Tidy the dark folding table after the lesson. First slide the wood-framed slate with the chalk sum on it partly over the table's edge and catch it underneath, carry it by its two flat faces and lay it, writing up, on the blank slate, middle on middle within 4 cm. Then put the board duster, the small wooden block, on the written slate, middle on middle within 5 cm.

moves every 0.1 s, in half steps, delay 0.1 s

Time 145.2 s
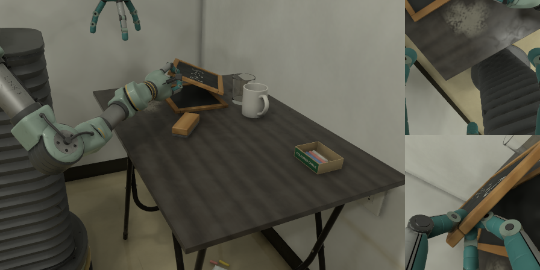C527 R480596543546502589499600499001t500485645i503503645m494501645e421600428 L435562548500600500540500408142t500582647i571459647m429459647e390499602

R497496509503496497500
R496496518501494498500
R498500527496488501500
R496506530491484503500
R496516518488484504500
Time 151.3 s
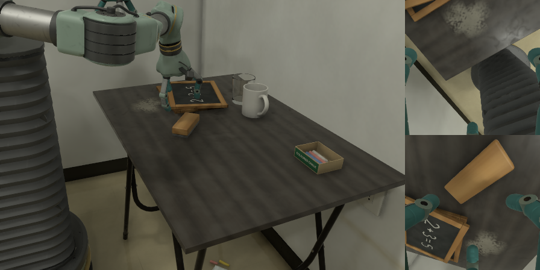C527 R483601509508597524400507503093t500445647i548528646m453527647e455540429 L435562548500600500540500408142t500582647i571459647m429459647e390499602

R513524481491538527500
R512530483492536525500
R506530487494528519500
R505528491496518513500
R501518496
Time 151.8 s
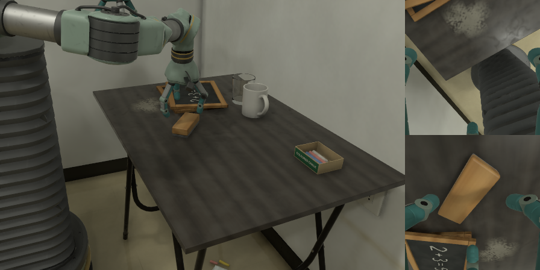C527 R486607506496598518404492526093t500445647i548528646m453527647e455541432 L435562548500600500540500408142t500582647i571459647m429459647e390499602

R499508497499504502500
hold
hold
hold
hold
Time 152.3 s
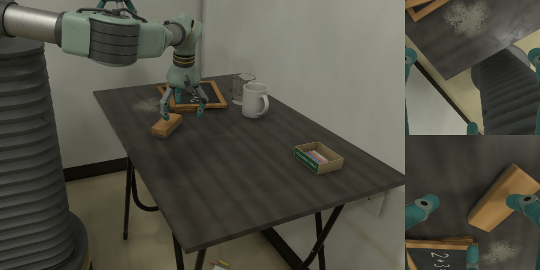C527 R486608505496598518404491528093t500445647i548528646m453527647e455541433 L435562548500600500540500408142t500582647i571459647m429459647e390499602

R489494501497500497500
R479492499492502491500
R462488500482504484500
R446488499476506477500
R434494501471508474500
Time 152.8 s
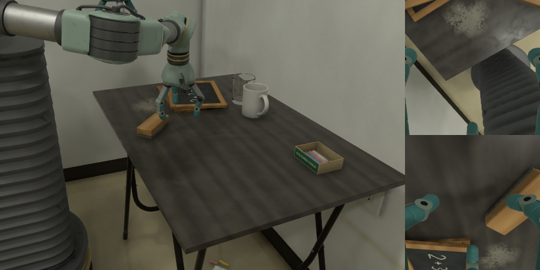C527 R481607505503599511404500530093t500445647i548528646m453527647e456539433 L435562548500600500540500408142t500582647i571459647m429459647e390499602

R435506500471508474500
R445522501475506479500
R462536500484504486500
R477546499490502492500
R488550498
